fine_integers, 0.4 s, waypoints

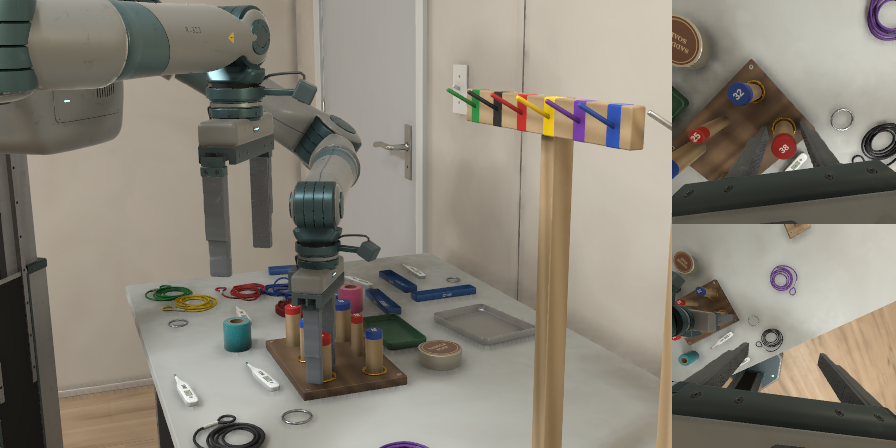R 468 -233 1061, 0 0 -100, 0 -100 0, 128. L 491 11 813, 0 0 -100, 0 -100 0, 59. Base. Camera 851 -1173 1317, -26 94 -22, 96 26 -2
46818,-23334,106061,-31407,11,33,12800,49074,1104,81303,31375,-16,14,5908,0,0,0

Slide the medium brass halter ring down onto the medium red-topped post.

46815,-23351,106060,-31416,12,16,12800,49610,1400,89727,31368,-7,18,5608,0,-1,0
